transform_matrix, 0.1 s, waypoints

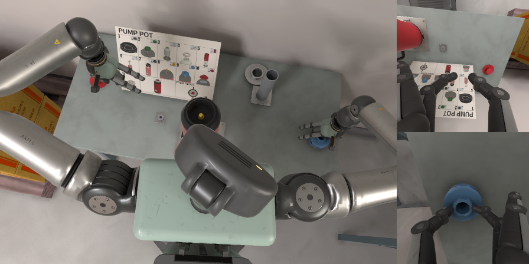R 373 -495 50, -1 -1 -100, 14 99 -1, 34, tips 0 -27 144, 23 89 140, 0 25 146, -23 89 140. L 446 327 334, 1 -1 -100, 13 99 0, 20, tips 0 20 145, 23 -100 131, 0 -18 146, -23 -103 129. Base. Camera 0 15 1225, 30 1 -95, 5 -100 0
right matrix: -0.990 0.139 -0.011 0.373 0.139 0.990 -0.008 -0.495 0.010 -0.010 -1.000 0.050; gripper: 0.034; thumb: 0.000 -0.027 0.144; index: 0.023 0.089 0.140; middle: 0.000 0.025 0.146; ring: -0.023 0.089 0.140
left matrix: -0.991 0.134 0.015 0.446 0.134 0.991 -0.006 0.327 -0.016 -0.004 -1.000 0.334; gripper: 0.020; thumb: 0.000 0.020 0.145; index: 0.023 -0.100 0.131; middle: 0.000 -0.018 0.146; ring: -0.023 -0.103 0.129
base: 0.000 0.000 0.000

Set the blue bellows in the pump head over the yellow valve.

right matrix: -0.989 0.147 -0.002 0.373 0.147 0.989 0.000 -0.491 0.002 0.000 -1.000 0.063; gripper: 0.020; thumb: 0.000 -0.019 0.143; middle: 0.000 0.014 0.143; ring: -0.023 0.085 0.142
left matrix: -0.990 0.138 0.014 0.446 0.138 0.990 -0.007 0.327 -0.015 -0.005 -1.000 0.334; thumb: 0.000 0.020 0.144; index: 0.023 -0.102 0.130; middle: 0.000 -0.018 0.147
base: -0.001 0.001 0.000
